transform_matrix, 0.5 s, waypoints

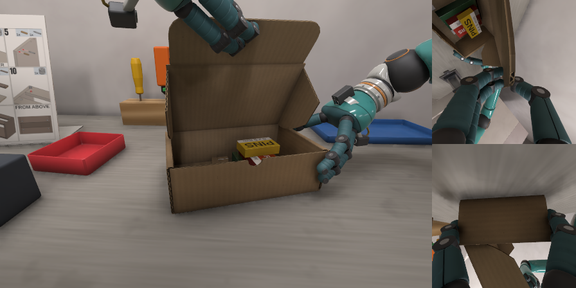R 486 -262 44, 4 82 -57, -100 5 0, 126, tips 0 -81 142, 12 76 145, -12 81 142. L 467 -136 234, 38 -81 -45, 73 -4 68, 0, tips 0 8 145, 12 -7 147, -12 -5 146. Base. Head -16 23. Camera 194 -26 206, 88 -25 -40, -27 -96 0
right matrix: -0.034 -0.999 0.043 0.486 -0.570 0.055 0.820 -0.262 -0.821 0.004 -0.571 0.044; gripper: 0.126; thumb: 0.000 -0.081 0.142; index: 0.012 0.076 0.145; middle: -0.012 0.081 0.142
left matrix: 0.566 0.732 0.379 0.467 0.587 -0.035 -0.809 -0.136 -0.578 0.681 -0.450 0.234; gripper: 0.000; thumb: 0.000 0.008 0.145; index: 0.012 -0.007 0.147; middle: -0.012 -0.005 0.146
base: 0.000 0.000 0.000
head: -0.278 0.409

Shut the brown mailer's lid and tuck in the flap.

right matrix: -0.034 -0.999 0.042 0.486 -0.571 0.054 0.819 -0.262 -0.820 0.004 -0.572 0.043; thumb: 0.000 -0.072 0.146; index: 0.012 0.068 0.148; middle: -0.012 0.075 0.145
left matrix: 0.710 0.496 0.499 0.458 0.586 -0.024 -0.810 -0.134 -0.390 0.868 -0.308 0.223; thumb: 0.000 -0.014 0.132; index: 0.012 0.014 0.136; middle: -0.012 0.008 0.138
head: -0.279 0.409
